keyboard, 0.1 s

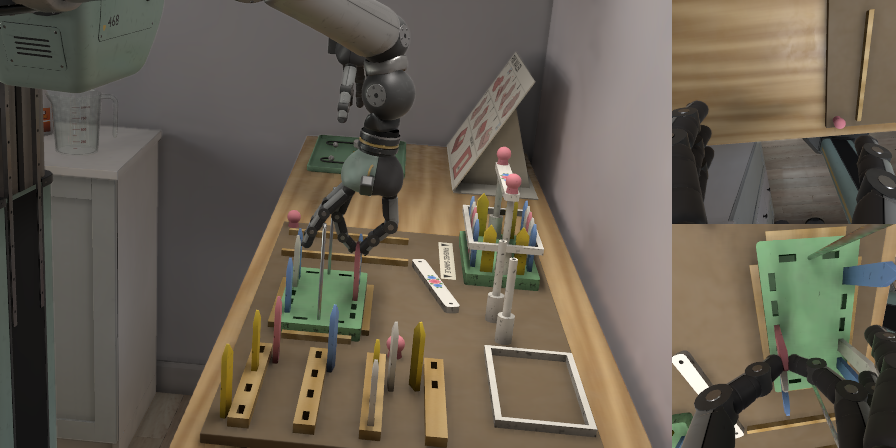R 69 507 1413, -11 99 1, -99 -11 8, 1, tips 0 -9 144, 23 77 145, 0 9 146, -23 78 145. L 57 403 1909, 0 100 0, -24 0 -97, 126, tips 0 76 145, 23 -74 147, 0 -74 147, -23 -74 147. Base. Camera 631, 2 32 95, 100 -7 0

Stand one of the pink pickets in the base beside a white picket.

R> d1 f2 s1 j1 x1
